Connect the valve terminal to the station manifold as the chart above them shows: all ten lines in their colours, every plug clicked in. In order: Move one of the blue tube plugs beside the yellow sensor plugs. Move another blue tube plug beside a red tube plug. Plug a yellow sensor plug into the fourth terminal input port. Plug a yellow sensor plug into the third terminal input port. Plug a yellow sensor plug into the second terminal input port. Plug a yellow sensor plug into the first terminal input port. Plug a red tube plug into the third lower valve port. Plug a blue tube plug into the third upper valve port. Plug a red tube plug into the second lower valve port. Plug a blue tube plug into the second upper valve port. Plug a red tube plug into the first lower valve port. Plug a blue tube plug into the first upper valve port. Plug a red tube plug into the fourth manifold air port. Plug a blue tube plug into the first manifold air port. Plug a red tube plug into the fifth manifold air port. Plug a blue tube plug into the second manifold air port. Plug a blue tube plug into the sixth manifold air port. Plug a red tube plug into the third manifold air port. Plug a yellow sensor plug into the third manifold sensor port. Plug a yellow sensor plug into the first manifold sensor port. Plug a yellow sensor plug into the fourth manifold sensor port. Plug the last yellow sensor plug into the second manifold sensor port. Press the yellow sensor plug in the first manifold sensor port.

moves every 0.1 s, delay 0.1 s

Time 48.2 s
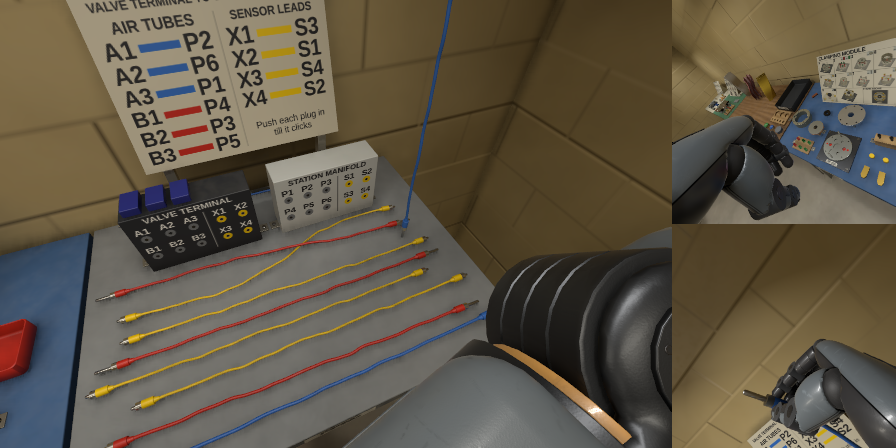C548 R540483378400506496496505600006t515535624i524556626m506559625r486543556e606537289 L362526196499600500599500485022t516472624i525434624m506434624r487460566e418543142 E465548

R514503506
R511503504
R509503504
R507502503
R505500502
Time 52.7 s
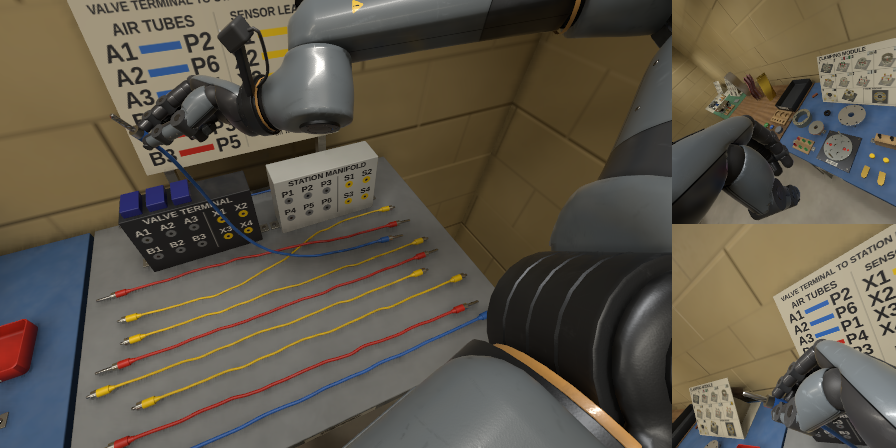C548 R441558336415539464463505593005t514535624i524555626m506558625r486543556e573515324 L362527196499600500599501485022t516472624i525434624m506434624r487460566e418543142 E465548

R469536487503500494500t506533485i498481492m500484492
R468538486503501493500t507535484i498480491e456509522
R469540486503501492500e452507518
R470540486504501491500
R471541486505500490500
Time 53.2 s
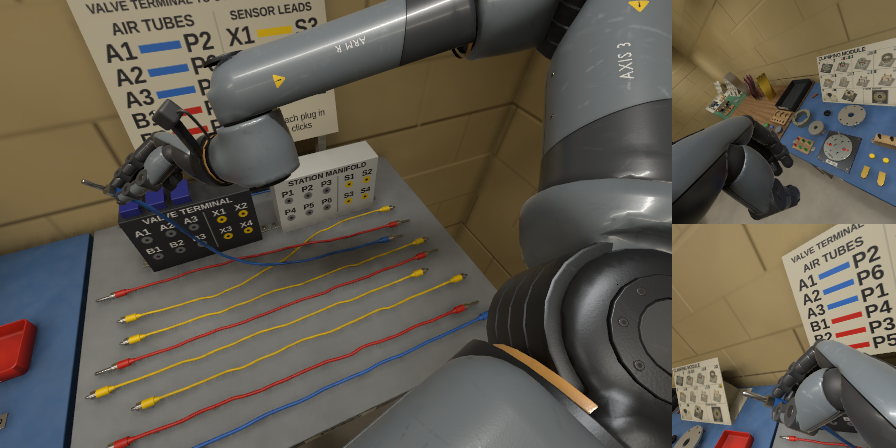C548 R425578329421550466463505593005t514535624i524556626m506559625r486543556e549520335 L362527196499600500599501485022t516472624i525434624m506434624r487460566e418543142 E465548

R471542487505500490500
R472542488504501490500
R473542488505501489500e448510499
R473542488506500488500e446508493
R474543488506500487500
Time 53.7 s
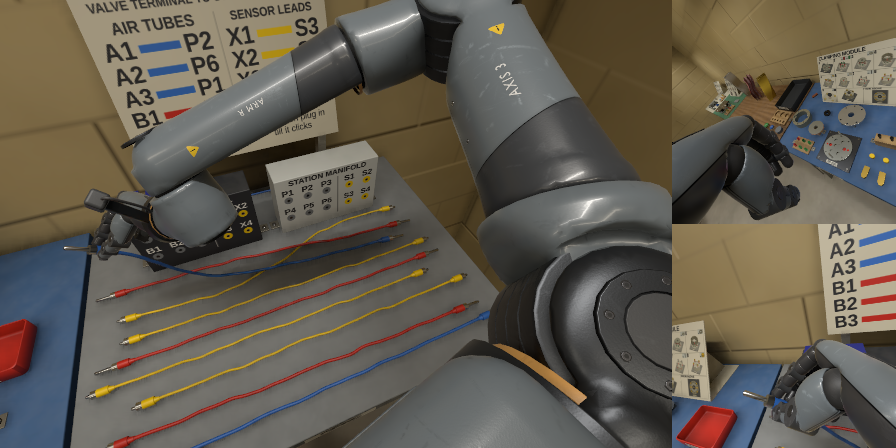C548 R410601323432567471464504593005t514535624i524556626m506559625r486543556e522526336 L362527196499600499599501485022t516472624i525434624m506434624r487460566e418543141 E465548

R475543488506501485500
R477542490507501484500
R479542491507500484500
R480542491507500484500
R483540493508501483500
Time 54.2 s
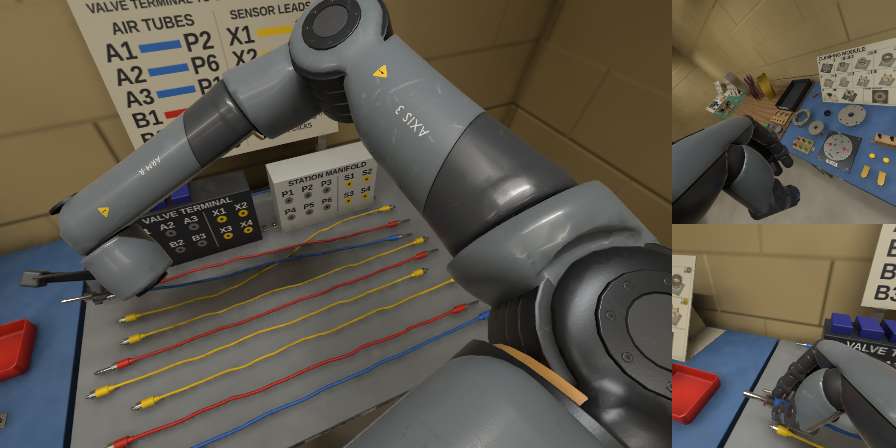C548 R398625318454586480465503594005t514535624i524556626m506559625r486543556e495535327 L362526196499600499599501485022t516472624i525434624m506434624r487460566e418543142 E465548

R485538494508501483500
R490527495506500488500
R496512497
hold
Rt505528489i499484494m500487494
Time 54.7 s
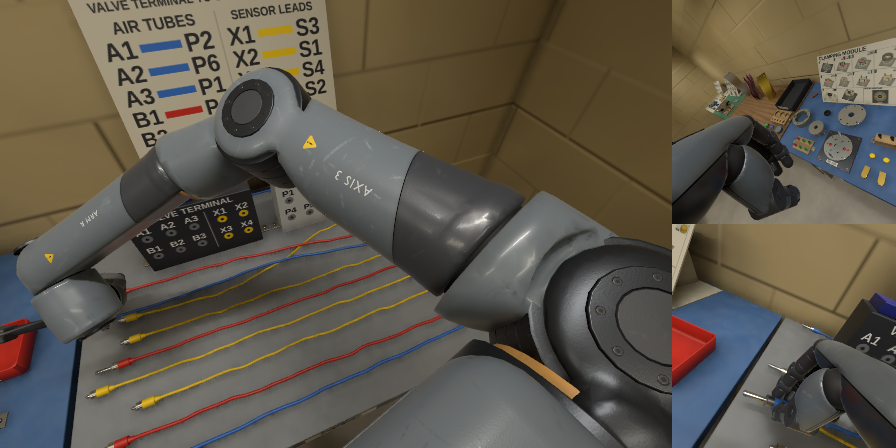C548 R393640316473596489466501594005t514535624i524556626m506559625r486543556e485543319 L362527196500600500599500485022t516472624i525434624m506434624r487460566e419543142 E465548

R501499501500500500500t505526490i499485494m500488494
hold
Rm500487494
R497508499502500496500
R494519498504500490500
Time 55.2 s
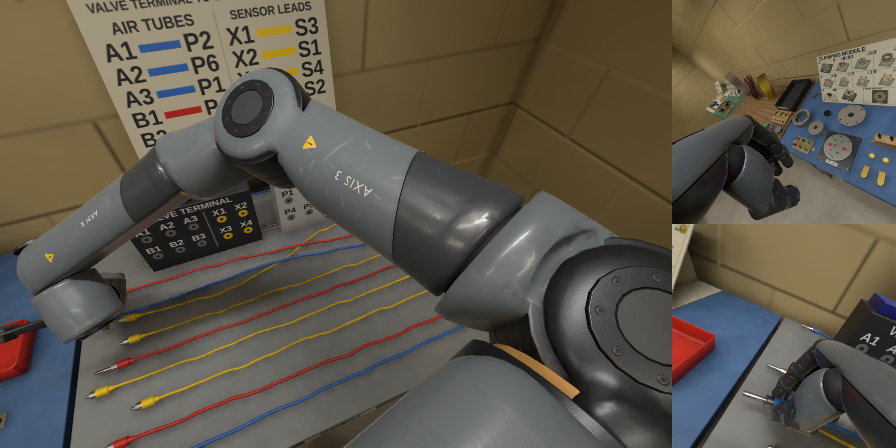C548 R393640316473596489466501594006t515535624i524556626m506559625r486543556e484544318 L362527196499600500599500485022t516472624i525434624m506434624r487460566e418543142 E465548

R494522496505500488500
R495518496504501490500t505528489i499484493
R496512498503501493500t505529488i499483493m500486493
R498507499502500496500t505527490i499485494m500488494
R500504500502499498500
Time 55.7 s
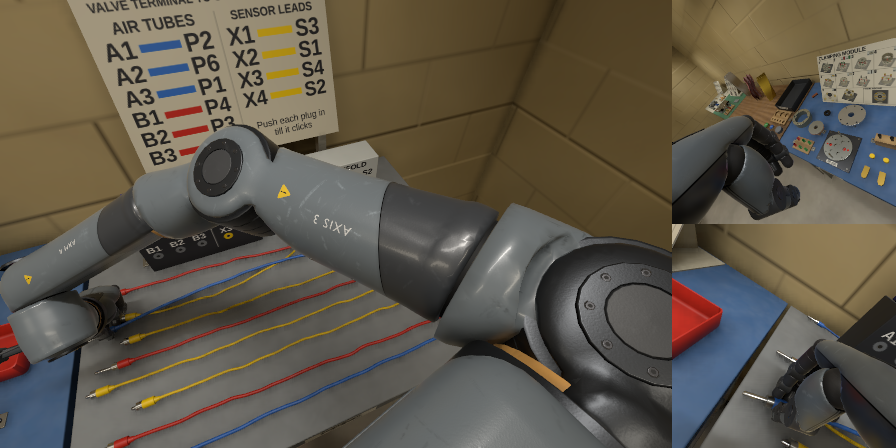C548 R391649315491599496466501594005t515535624i524556626m506558625r486543556e478554309 L362527196500600500599500485022t516472624i525434624m506434624r487460566e418543142 E465548

hold
R500501500500500500500t505529488i499483493m500487493
Rt506532486i498482492m500485493
Rt506536483i498480491m500483491
Rt506534484i498481491m500484492
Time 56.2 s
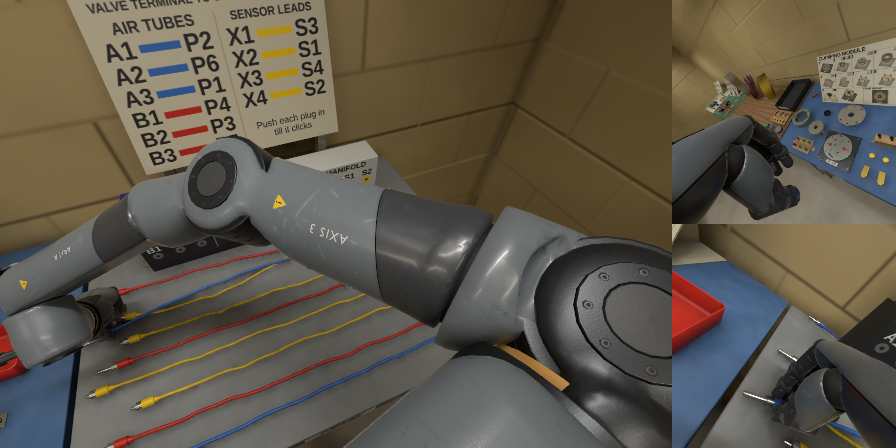C548 R390649315492600497466500594005t515535624i524555626m506558625r486543556e477554308 L362526196499600500599500485022t516472624i525434624m506434624r487460566e418543142 E465548

Rt505523491i499489495m500490495r500499503
Rt503506497i500504499m500500498r500500506
R500501501t502496500i501508500m500505500r500500507
Rt501495500i501507499m500505500r500499506
Rt501494500i501506499m500504500r500499504
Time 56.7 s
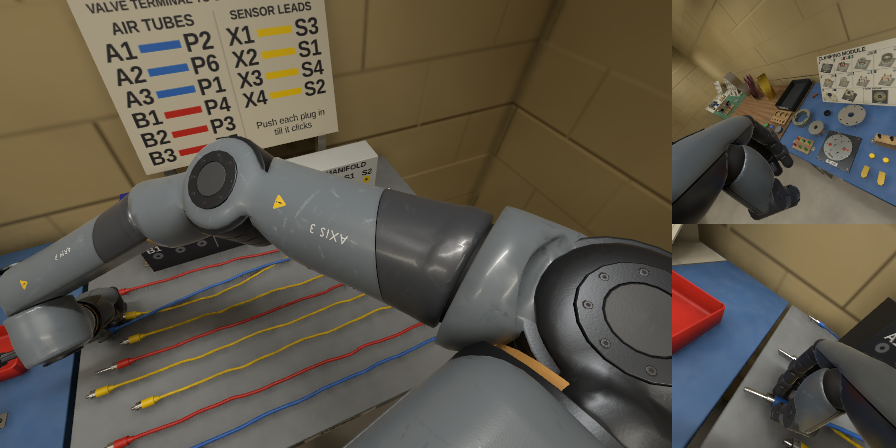C548 R390650315492600497466500594011t517534623i525561625m506561624r487542562e477554308 L362526196499600500599500485022t516472624i525434624m506434624r487460566e418543142 E465548

Ri500502499m500503500r500498503
Rt500499500r500499502
Ri500499500m500501500
Rm500499500
R500499500
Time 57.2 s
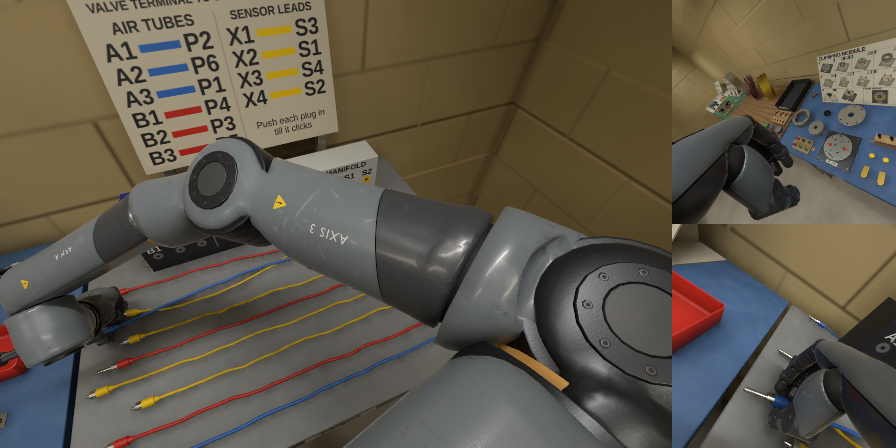C548 R390650315492600497466500594018t517529624i525564624m506565624r487540566e477554308 L362526196499600500599500485022t516472624i525434624m506434624r487460566e418543142 E465548

R500495500
R502490500500501500500
R507484500500502500500
R514480502500504500500
R525478504500508501500
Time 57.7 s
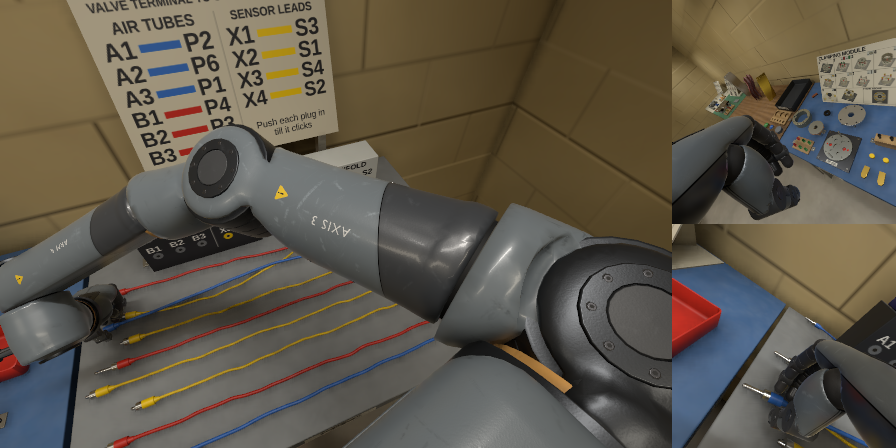C548 R393645315491600497468500595017t517530624i525564624m506564624r487540566e479548312 L362527196500600500599500485022t516472624i525434624m506434624r487460566e418543142 E465548

R535479505499512501500
R542479506499514501500
R545480506500514500500
R546480506500515500500
R546480506499515500500
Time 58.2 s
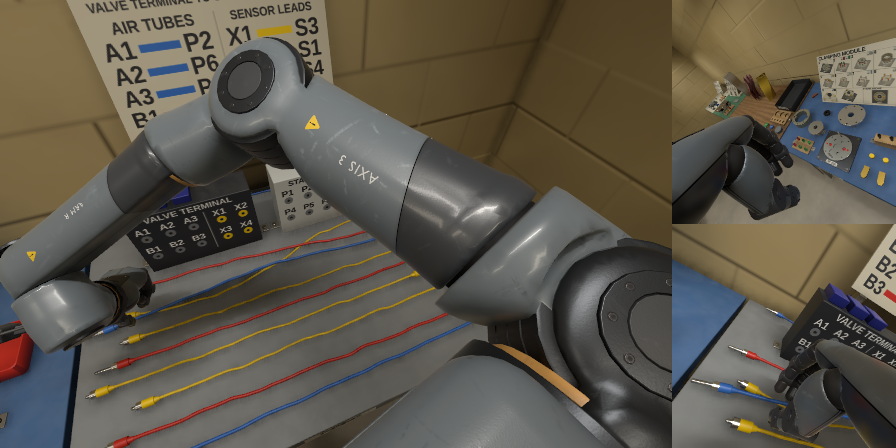C548 R413633317489599499490500599017t517530624i525564624m506564624r487540566e489533321 L362526196500600500599500485022t516472624i525434624m506434624r487460566e418543142 E465548

R546480506499515500500
R546480507500515500500
R547480507500515500500
R546480506500515501500e527478509
R543482506499515501500e527480507
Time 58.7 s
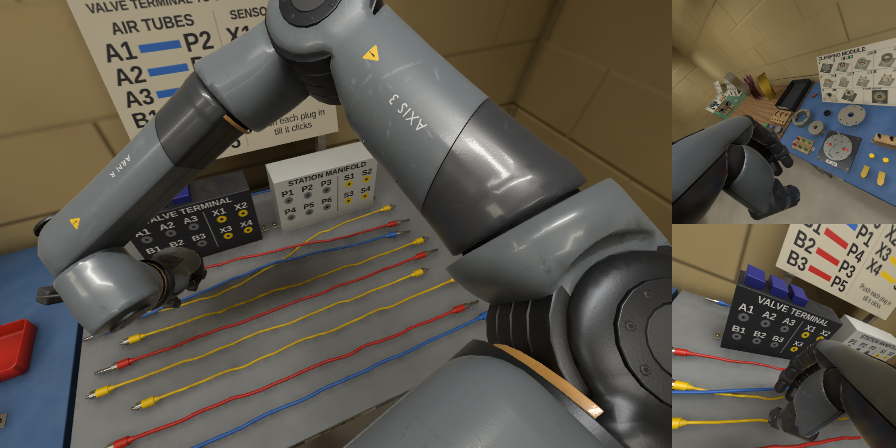C548 R437622321487599502517500599017t517530624i525564624m506564624r487540566e504520327 L362526196500600500599500485022t516472624i525434624m506434624r487460566e418543142 E465548

R538484505499513500500
R528488504500509499500
R518492503500506499500
hold
hold
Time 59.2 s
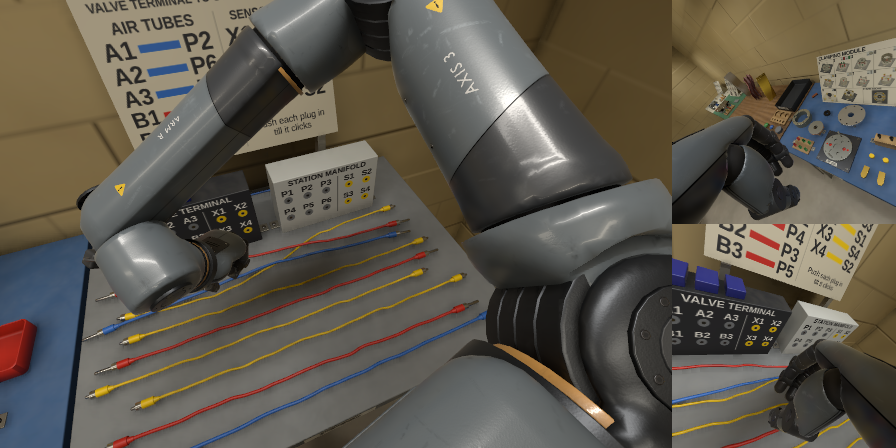C548 R453615323486599504534501594017t517530624i525564624m506564624r487540566e513515329 L362526196499600500599500485022t516472624i525434624m506434624r487460566e418543142 E465548

R500500500
hold
B500500501
B500500508
B500500520
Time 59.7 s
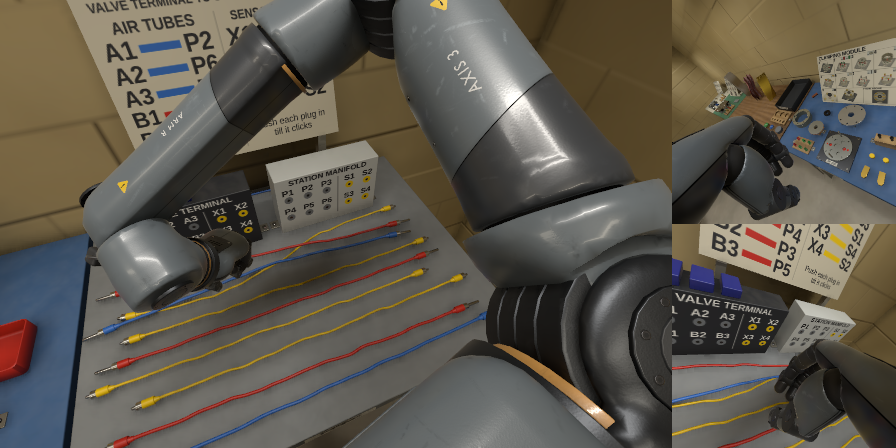C548 R453615323487599504534501594017t517530624i525564624m506564624r487540566e512515329 L362526196499600499599500485022t516472624i525434624m506434624r487460566e418543142 E465548

R499500500 L500500499 B500500535
B500500548
R499500498 L500500497 B500500558
L500500497 B500500565
R500500499 B500500571
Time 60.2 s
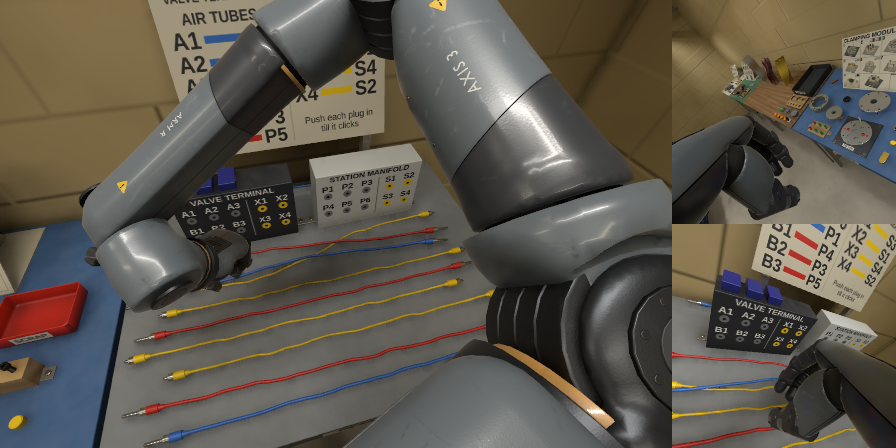C548 R453615323487599504534501594017t517530624i525564624m506564624r487540566e513515329 L362526196500600499599500485022t516472624i525434624m506434624r487460566e419543142 E465548

B500500575
B500500578
B500500577
B500500575
R500499500 B500500570
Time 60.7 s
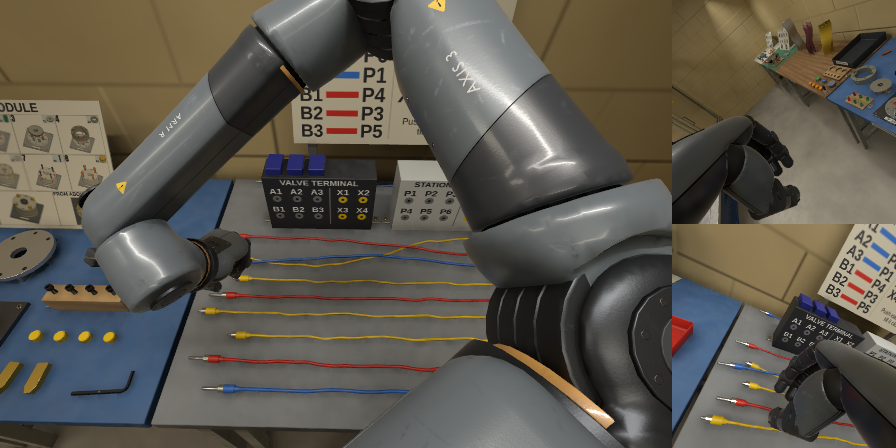C548 R453615323487599504534501594017t517530624i525564624m506564624r487540566e512515329 L362527196500600500599500485022t516472624i525434624m506434624r487460566e419543142 E465548

B500500563
B500500554
B500500543
B500500531
R501500501 L500500502 B500500518
